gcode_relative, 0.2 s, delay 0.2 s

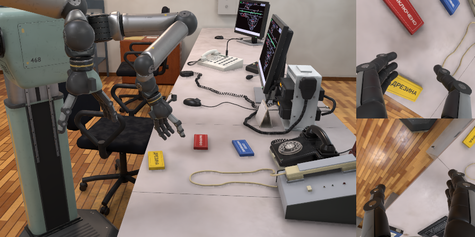R 536 -77 298, 0 0 -100, 0 100 0, 126, tips 0 -75 145, 23 74 147, 0 74 147, -23 74 147. L 422 339 96, 33 33 -89, 94 -5 33, 76, tips 0 48 145, 23 -46 147, 0 -46 147, -23 -46 147. Camera 1369 -477 666, -69 61 -38, 66 75 0

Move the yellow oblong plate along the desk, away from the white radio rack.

T1 G91 G1 X-0.5 Y-0.2 Z0.2
T2 G91 G1 X-1.0 Y-18.2 Z-7.0 A-3.9 B2.8 C10.7 S76.8
